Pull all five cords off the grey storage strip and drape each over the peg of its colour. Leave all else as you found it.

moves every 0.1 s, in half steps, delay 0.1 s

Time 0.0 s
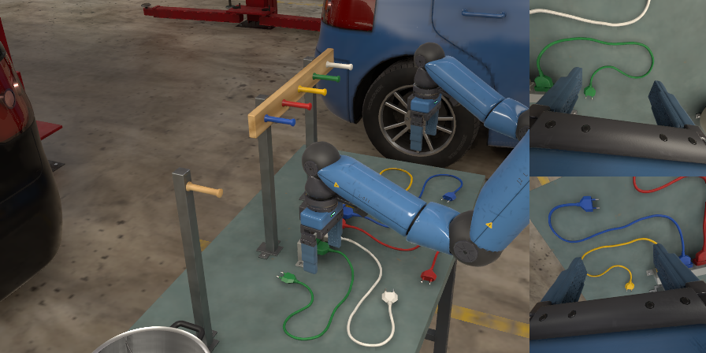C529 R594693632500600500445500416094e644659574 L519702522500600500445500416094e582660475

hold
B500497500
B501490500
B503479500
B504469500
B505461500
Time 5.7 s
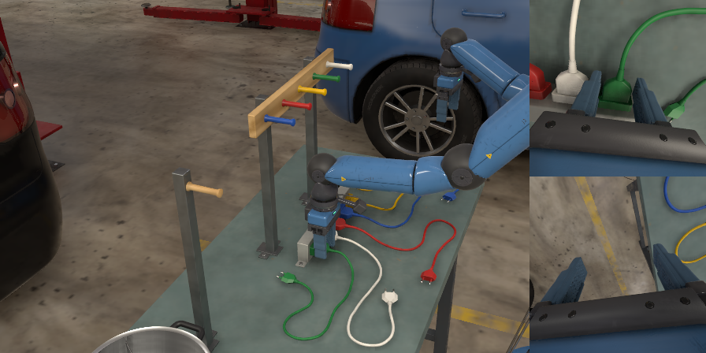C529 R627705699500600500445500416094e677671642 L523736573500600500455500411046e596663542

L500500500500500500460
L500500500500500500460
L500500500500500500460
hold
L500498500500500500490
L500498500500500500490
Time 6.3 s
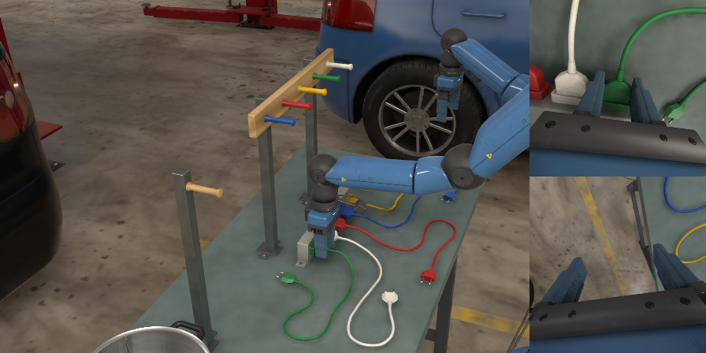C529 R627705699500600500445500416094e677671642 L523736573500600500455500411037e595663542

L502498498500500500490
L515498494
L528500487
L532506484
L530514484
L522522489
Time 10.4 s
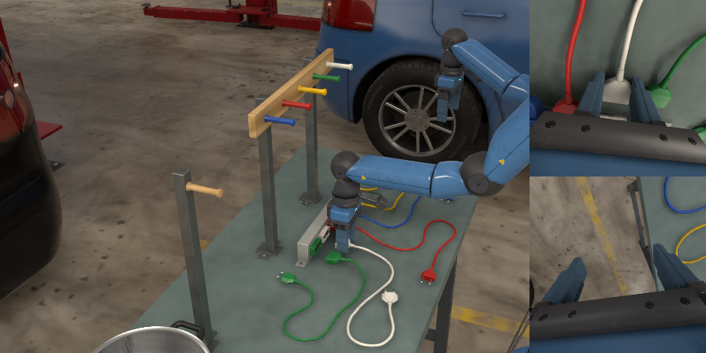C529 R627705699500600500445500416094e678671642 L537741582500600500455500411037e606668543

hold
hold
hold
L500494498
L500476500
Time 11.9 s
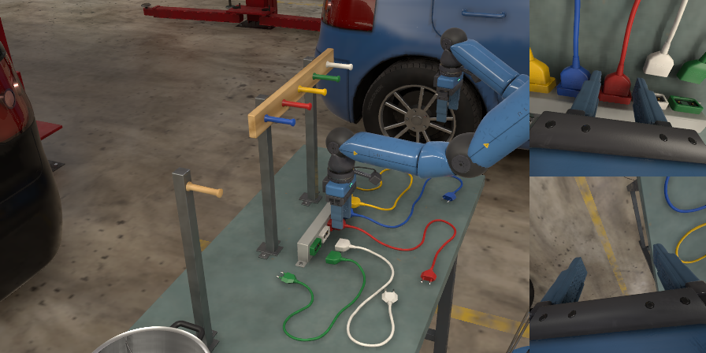C529 R627705699500600500445500416094e677671642 L536734599500600499455500411046e600661553

hold
hold
L502500498500500500460
L500500498500500500460
L500500500500500500460
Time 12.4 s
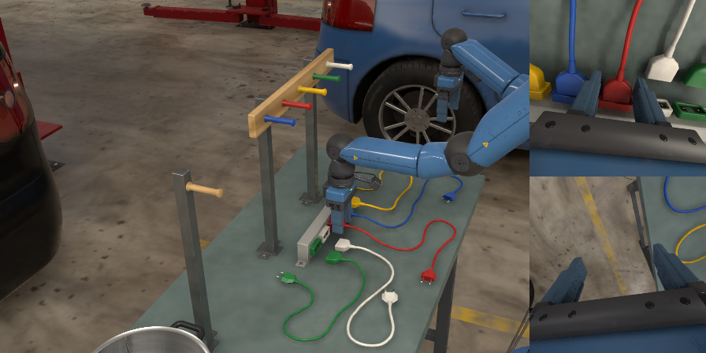C529 R627705699500600500445500416094e678671642 L536736599500600500455500411046e600661553

L500498500500500500460
L500498500500500500490
L500498500500500500490
L500498500500500500490
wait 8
L513498492
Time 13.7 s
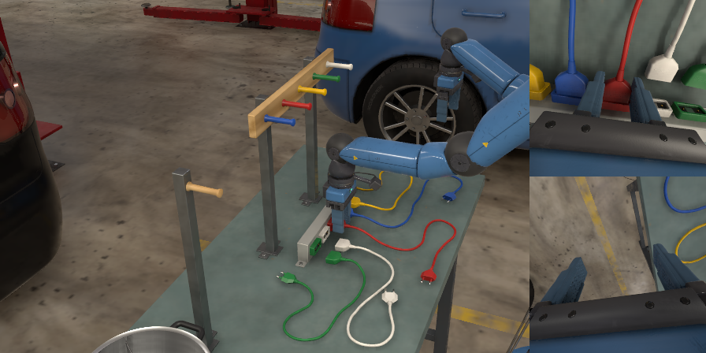C529 R627705699500600500445500416094e678671642 L536736599500600500455500411037e600661553

L528498485
L534504484
L530514486
L522524489
L513528494500500500510
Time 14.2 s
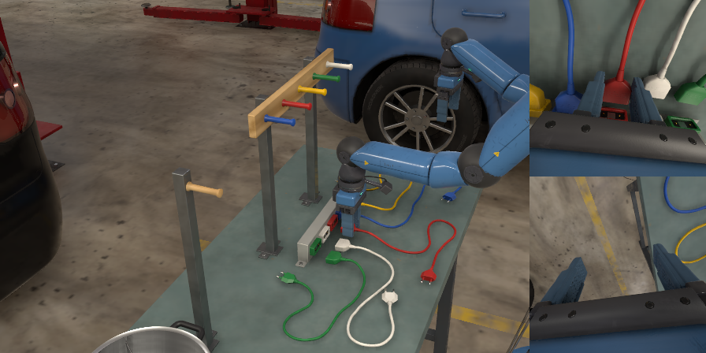C529 R628705699500600500445500416094e678671642 L543739595500600500455500411037e607667549

L506518497500500500509
hold
hold
L500494500
L500474500
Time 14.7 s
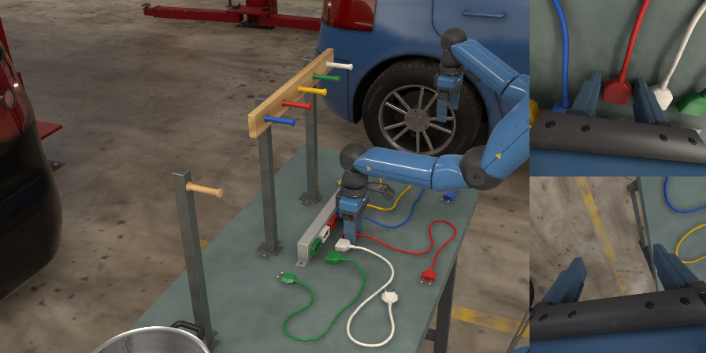C529 R627705699500600500445500416094e677671642 L544741595500600500455500411046e607667549

L500452504
L500442518
L497442538
L495464560
L493490572
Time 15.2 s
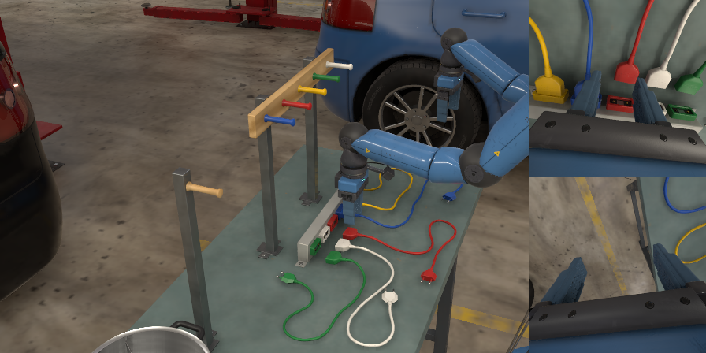C529 R627705699500600500445500416094e678671642 L543728603500600500455500411046e605665553

L495512558
L496526536
L498534514
L500532502
L502520498
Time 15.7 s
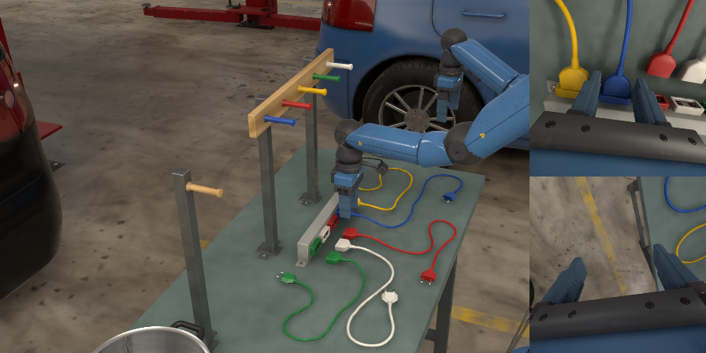C529 R627705699500600500445500416094e677671642 L543735612500600499455500411046e601658560

L500506500
hold
L500500500500500500460
L500498500500500500460
L500498500500500500460
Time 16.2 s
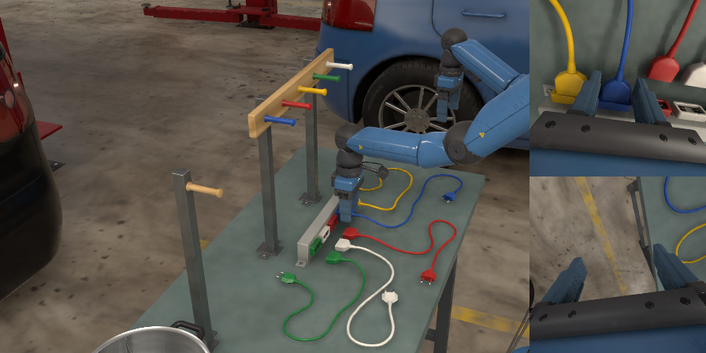C529 R627705699500600500445500416094e678671642 L543736612500600500455500411046e601658560

hold
L500500500500500500460
L500500498500500500490
L502500498500500500490
L515500492500500500490
L528500485
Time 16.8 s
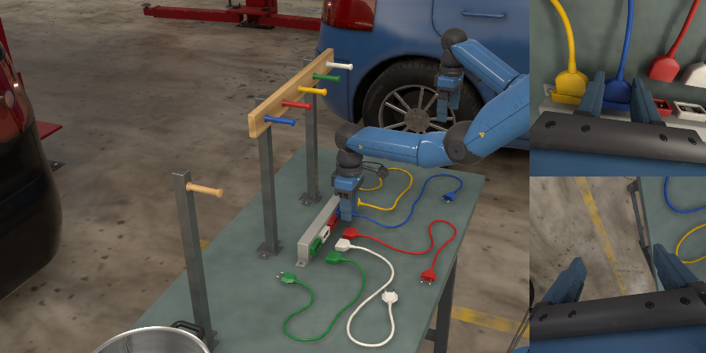C529 R627705699500600500445500416094e678671642 L543736612500600500455500411037e602660559

L532506484
L530514486
L522522489
L513526494500500500510
L506518497500500500509
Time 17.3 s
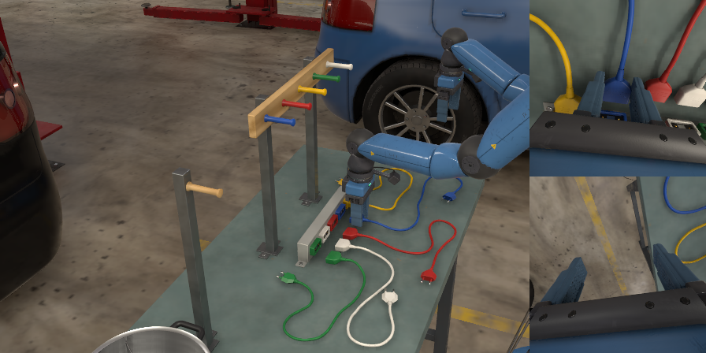C529 R628705699500600500445500416094e678671642 L550740608500600500455500411037e608665555

hold
hold
L500498500
hold
L500496500
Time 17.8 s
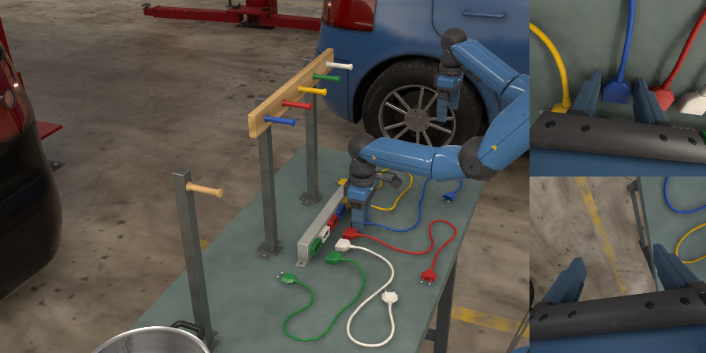C529 R627705699500600500445500416094e678671642 L550741608500600500455500411046e608665555

L500476500
L500454504
L500440518
L497442538
L495464560
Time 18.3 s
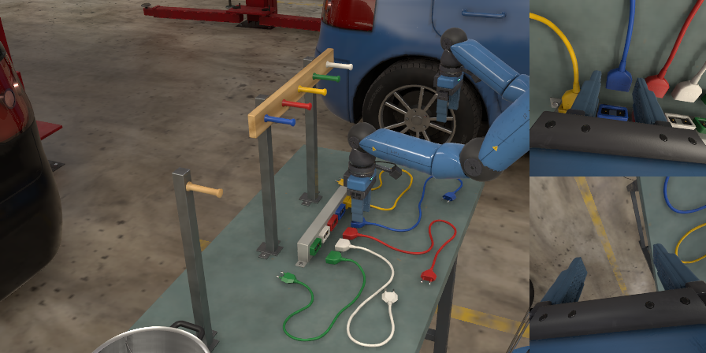C529 R627705699500600500445500416094e677671642 L550731611500600500455500411046e608664557

L495490570
L495512556
L496526536
L498534516
L502534502
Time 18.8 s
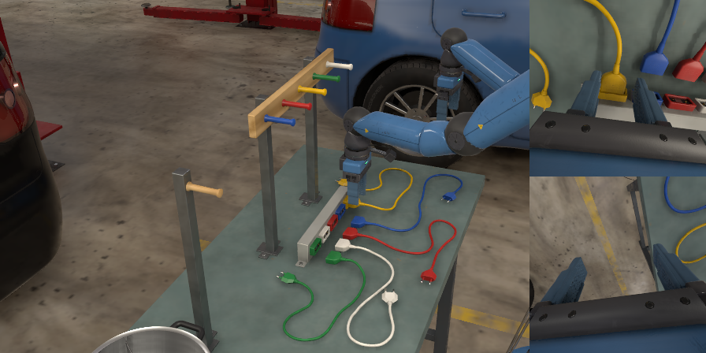C529 R627705699500600500445500416094e677671642 L549732625500600499455499411046e601653568

L502520498
L500506500
hold
L500500500500500500460
L500498500500500500460
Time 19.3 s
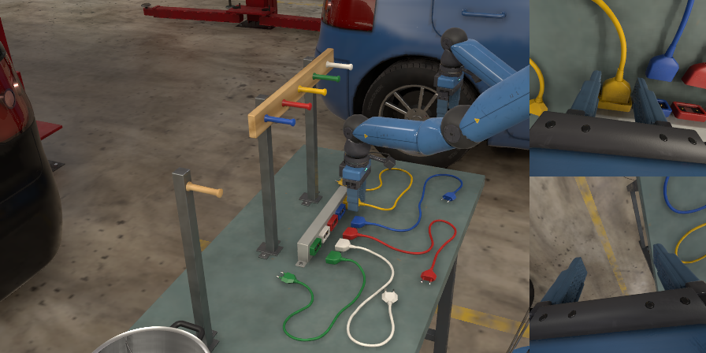C529 R627705699500600500445500416094e678671642 L549736625500600500455500411046e601652569

L500498498500500500460
hold
L500500500500500500460
L500500500500500500490
L502500498500500500490
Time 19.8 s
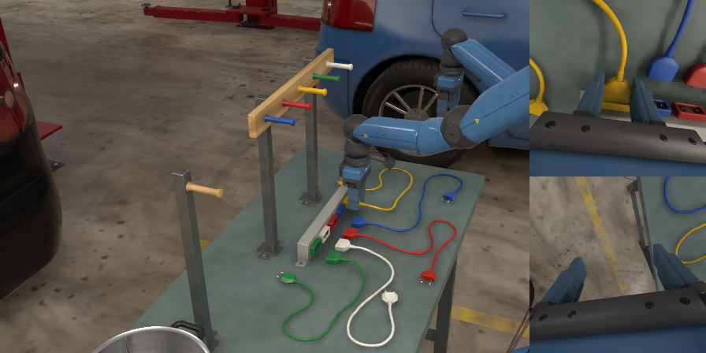C529 R627705699500600500445500416094e678671642 L549736625500600500455500411037e601652569

L513500494500500500490
L526500487
L532506484
L530514486
L522522489
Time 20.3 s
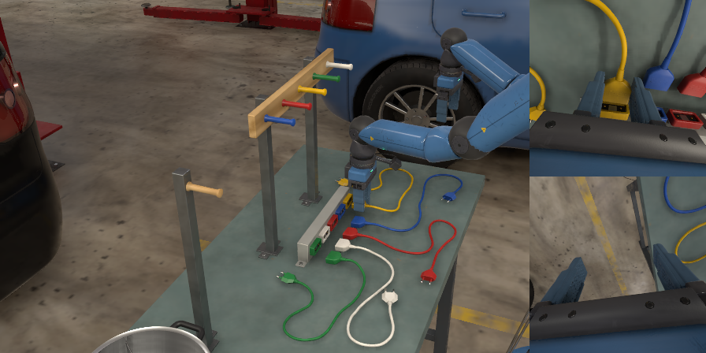C529 R627705699500600500445500416094e677671642 L554737622500600500455500411037e607660564

L513526494500500500510
L504518497500500500509
hold
L500500500
hold
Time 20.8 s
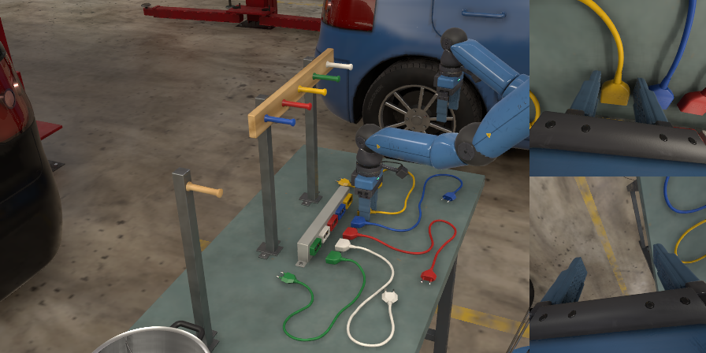C529 R627705699500600500445500416094e677671642 L557741621500600500455500411046e608661563

hold
hold
hold
L502470500
L504440499500502500478
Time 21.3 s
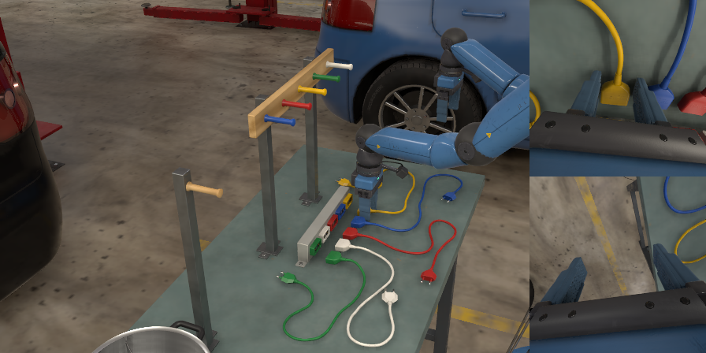C529 R627705699500600500445500416094e678671642 L557739621500600500455500411046e608662563

L513444492500510500500
L524462485500520500500
L528480485500530500500
L528494487500534500500
L530500484498536500500
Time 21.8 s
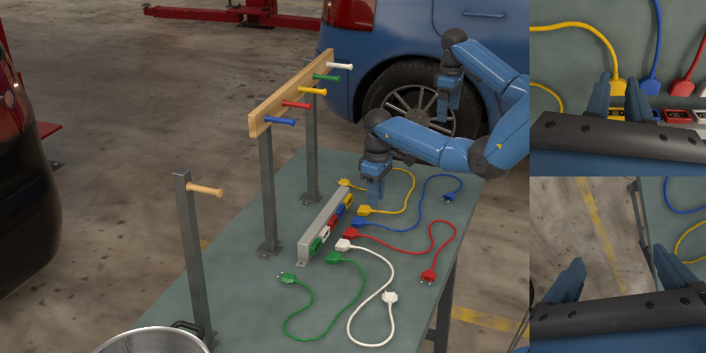C529 R627705699500600500445500416094e678671642 L563730618500600500438500422024e615667557

L532502482498538500500
L532502482500536498500
L534502482500536498500
L534502482500536500500
L534502482500536500500
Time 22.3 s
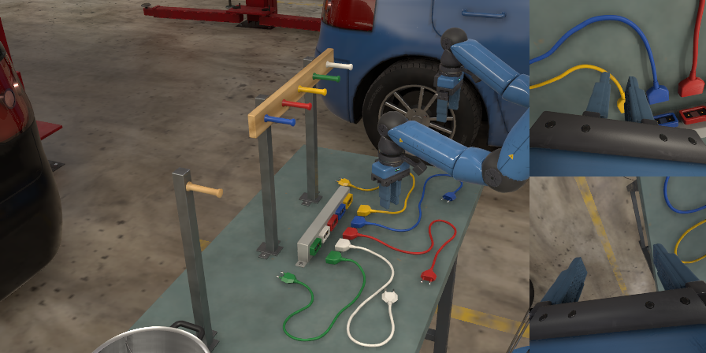C529 R627705699500600500445500416094e678671642 L572730613500600500414500449024e622672550

L532502482500536500500
L532502482500538500500
L534502482500538500500
L534500482500536500500
L532500482500536500500
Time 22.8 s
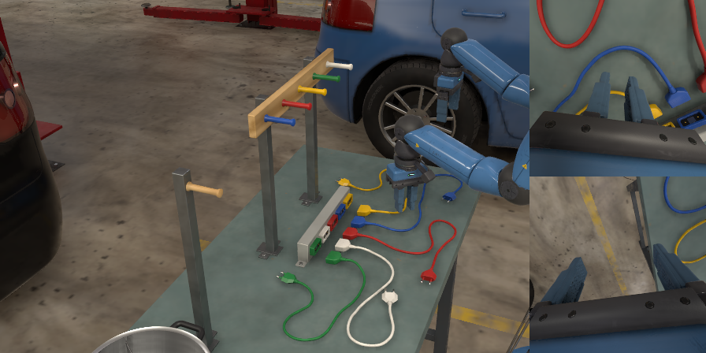C529 R627705699500600500445500416094e677671642 L581731608500600500402500482024e629676543

L532502482498536500500
L534502482498536500500
L534502482500536500500
L532502482500536500500
L530502484500534498500
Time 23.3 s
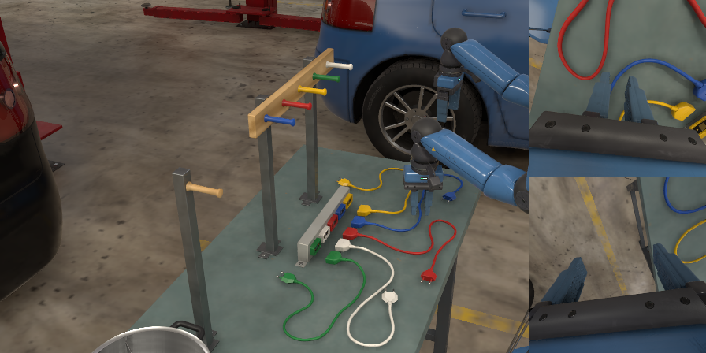C529 R627705699500600500445500416094e677671642 L590731603499600500402499517024e635679536

L526502487500528498500
L519500490500520500500
L511500495500510500500
hold
hold
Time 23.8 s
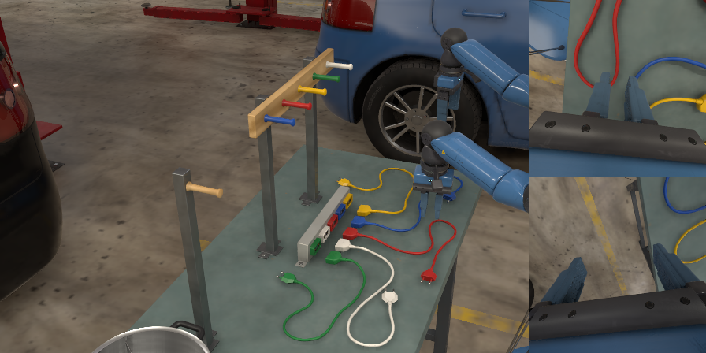C529 R627705699500600500445500416094e678671642 L595731601500600500406500533024e637679533

hold
L502524496500496500500
L505546495500492500500
L504548497500494500500
L502538498
L500522498
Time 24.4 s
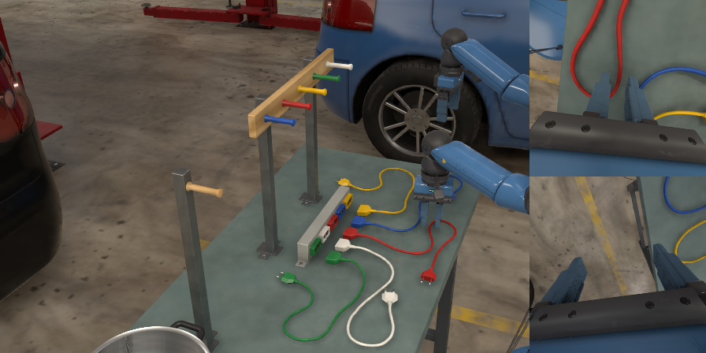C529 R627705699500600500445500416094e678671642 L595740600500600500404500529024e638680532

hold
L500502500500498500476
hold
L500502500500500500500
hold
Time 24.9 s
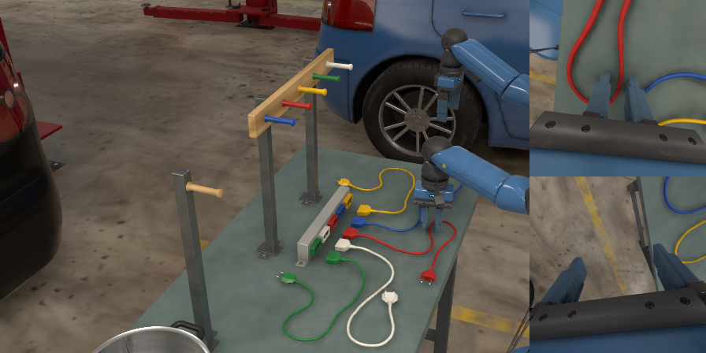C529 R627705699500600500445500416094e678671642 L595742600500600500404500528023e638680532

hold
hold
hold
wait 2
L498472500
L494442499503500504500
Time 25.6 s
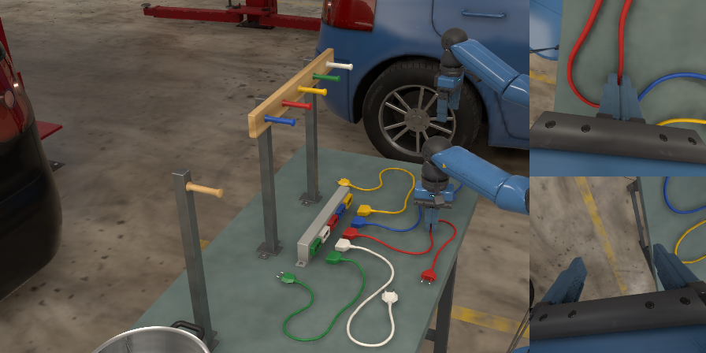C529 R627705699500600500445500416094e678671642 L595741600500600500404500529005e638680532

L490420499507502511500
L487410494508504517500
L483402494509504521500
L479396493511502522500
L479394493511502522500
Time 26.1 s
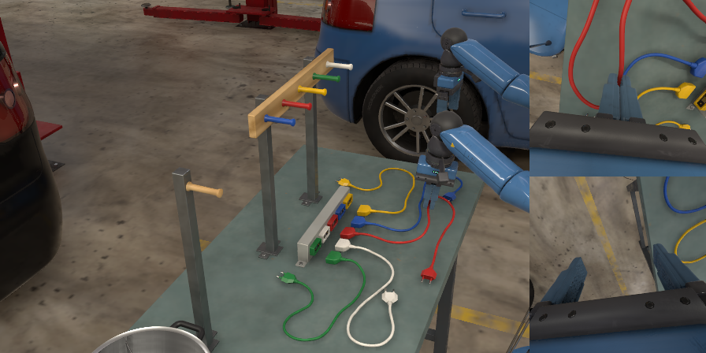C529 R627705699500600500445500416094e678671642 L592717599486599508406484530005e641680528

L477394493511504524500
L473394493511504524500
L469396490511504524500
L463396489511502526500
L455400486511502526500
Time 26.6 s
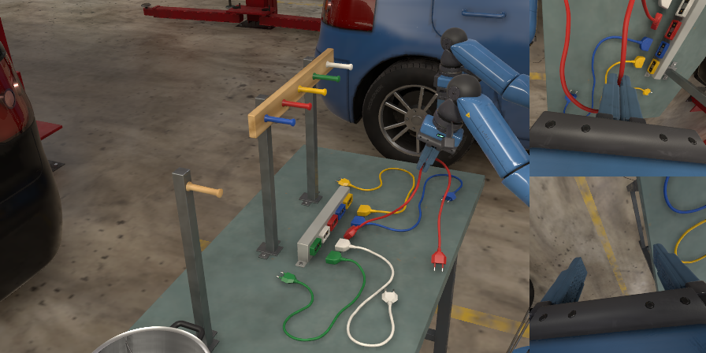C529 R627705699500600500445500416094e678671642 L584688596465592520413460530005e639680530

L448404483509502525500
L440408481509502525500
L432412480507502525500
L426418477505502523500
L423426474504502521500
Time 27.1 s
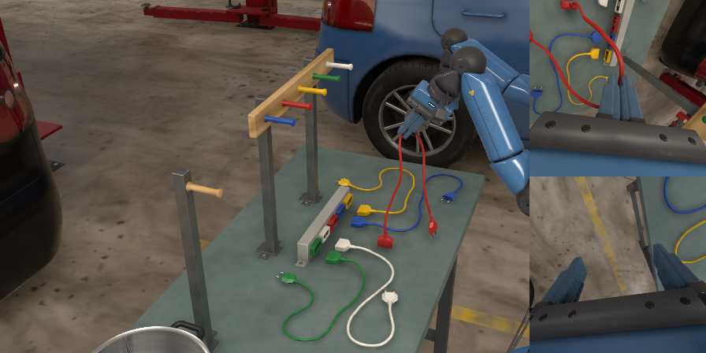C529 R627705699500600500445500416094e678671642 L568662591446579529426439528005e630678538

L419432474502502518500
L415438473502504516500
L411440471502504516500
L411440471502502516500
L412444475502502514500
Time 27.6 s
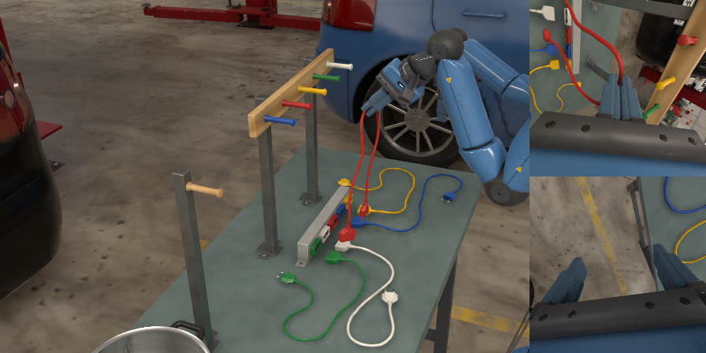C529 R627705699500600500445500416094e678671642 L544644584435569533437427529005e613672542

L415454487501502508500
L419466500498502502500
L425482521495500491500
L431496536492500485500
L445502542490500481500
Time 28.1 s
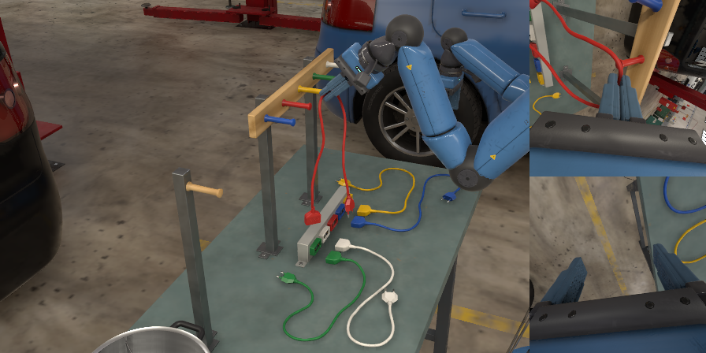C529 R627705699500600500445500416094e678671642 L521635584436569532438428531005e595660547

L459506541489500478500
L470506535490500481500
L476508527492500483500
L486516518494500485500
L493522509495500489519
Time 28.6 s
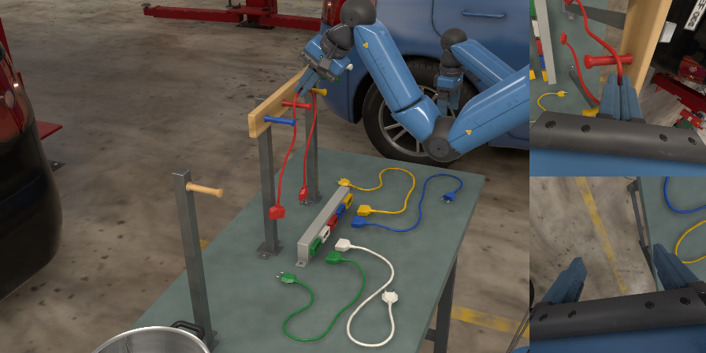C529 R627705699500600500445500416094e678671642 L510637594450583525426444537005e585649554

L498516504497500496500
hold
L502502500
hold
hold
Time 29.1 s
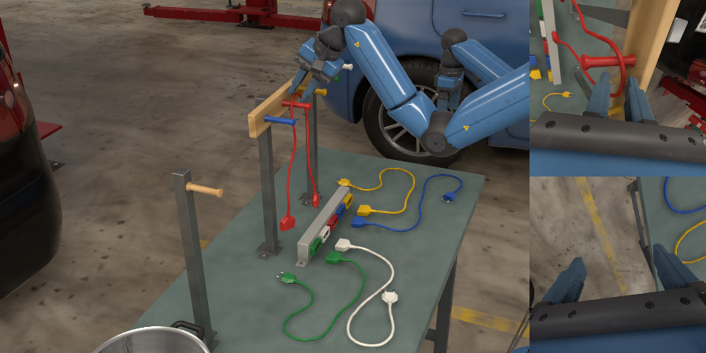C529 R627705699500600500445500416094e678671642 L510640595452585523424447538024e585649554

L502502498500500500526
L511506495
L515510492
L506506497
hold
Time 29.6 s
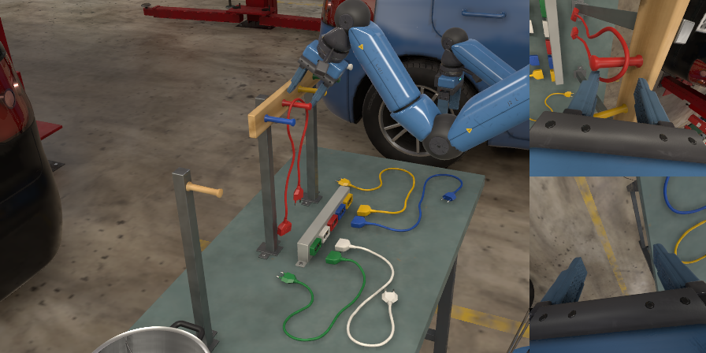C529 R628705699500600500445500416094e678671642 L513641593452585524424447538050e587651554

L500500500
hold
hold
hold
L502500498
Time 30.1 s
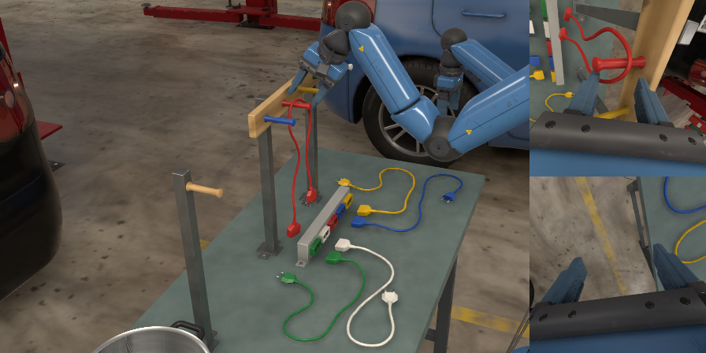C529 R627705699500600500445500416094e677671642 L512642593452585523424447538050e587651554

L502500498
hold
hold
hold
hold
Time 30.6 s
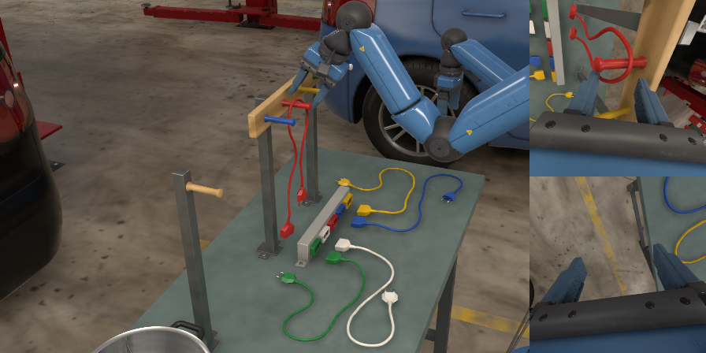C529 R627705699500600500445500416094e678671642 L513642593452585523424447538050e587651553

hold
hold
hold
hold
hold
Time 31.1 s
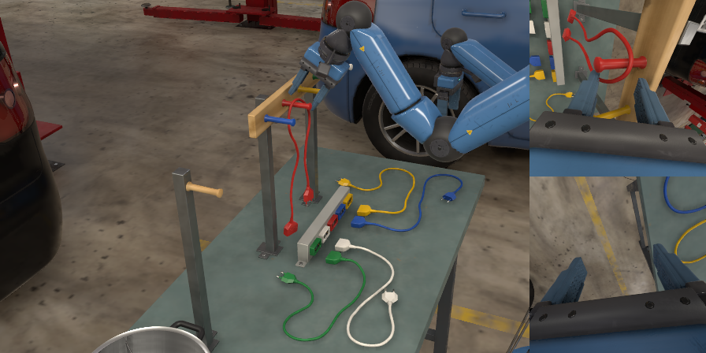C529 R627705699500600500445500416094e678671642 L513642593452585523424447538050e587651553

hold
hold
hold
hold
hold
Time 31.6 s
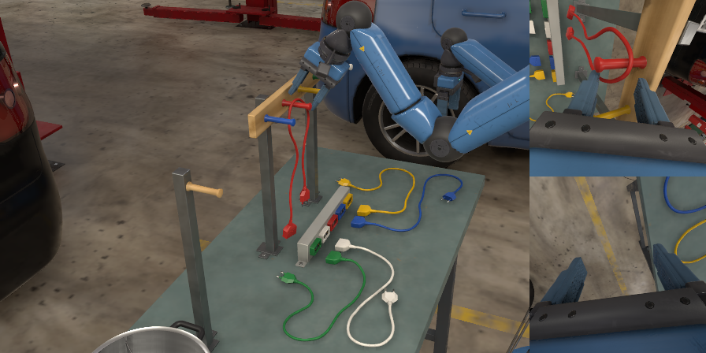C529 R627705699500600500445500416094e678671642 L513642593452585523424447538050e587651553

hold
hold
hold
hold
hold
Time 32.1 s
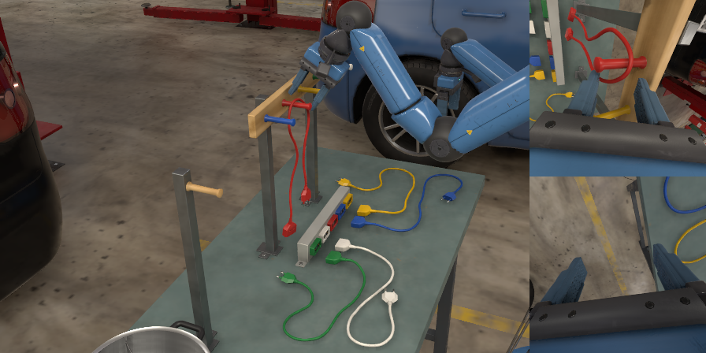C529 R627705699500600500445500416094e678671642 L513642593452585523424447538050e587651553

hold
hold
L509482495505500509500
L519468490510500517500
L545470477511500522500
L565482464511500522500
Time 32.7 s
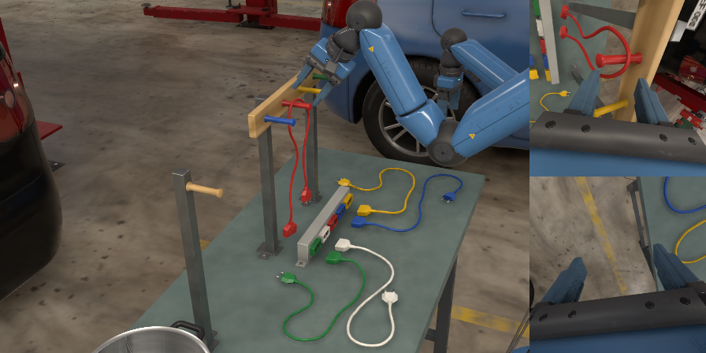C529 R627705699500600500445500416094e677671642 L518637591444578528431437535050e591656551

L569508450510500517500
L558538439503500508474
L533564431495500495500
L511580429490500485500
L498586431488500480500
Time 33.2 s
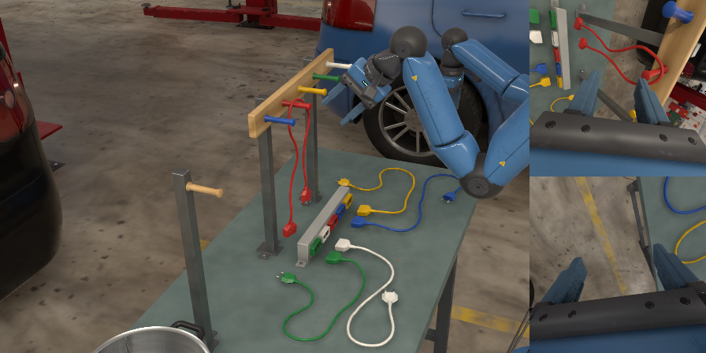C529 R628705699500600500445500416094e678671642 L530648574441576529433435535050e606670538

L492586433486500480500
L492584433486498480500
L494584433488498480500
L494584433488500482500
L494584433488500482500
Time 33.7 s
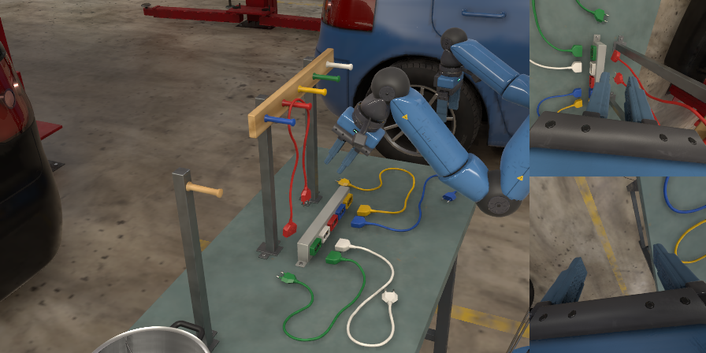C529 R627705699500600500445500416094e678671642 L528672555457588519422453541024e611674529

L492582433490500481500
L492582435490498481500
L494582435490498481500
L494582435490500481500
L494582435490500481500
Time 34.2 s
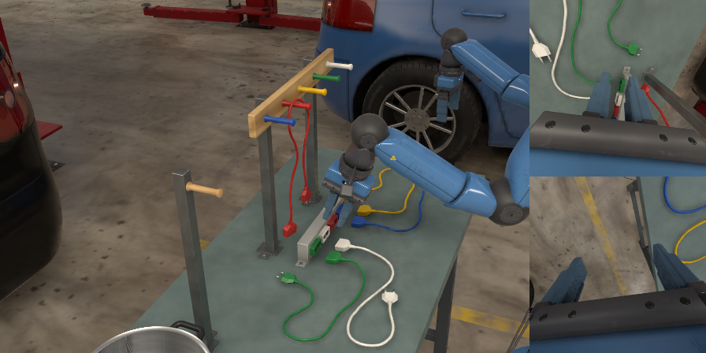C529 R627705699500600500445500416094e678671642 L525696537474596511415472544024e612674524

L494582435490500481500
L494582437490500481500
L493582441490500481500
L493584445492500483500
L494582451494500485500
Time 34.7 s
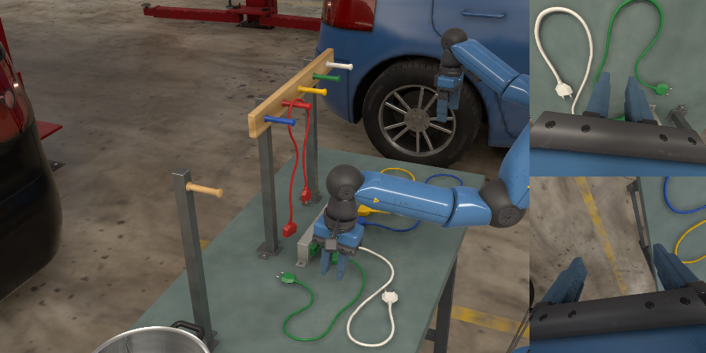C529 R627705699500600500445500416094e678671642 L523720520493600503411492546024e607672520

L497568461496500487500
L499550474497500492500
L500524486
L500506496
hold
